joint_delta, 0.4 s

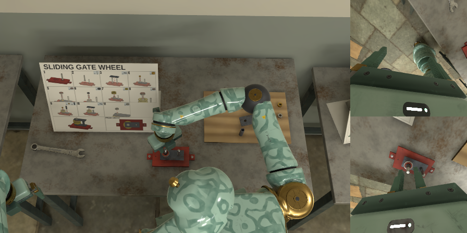R joints 111 9 -104 98 -108 91 -134, 435 20 937, 0 1 -100, 24 -97 -1, 26. L joints 29 139 -22 110 164 -96 40, 319 486 1142, 0 0 -100, 23 -97 0, 110. Torso joints 277. Base. Camera -62 150 2222, 42 -14 -90, -33 -95 0

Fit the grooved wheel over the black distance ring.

R550632493552522527477525 B500500500
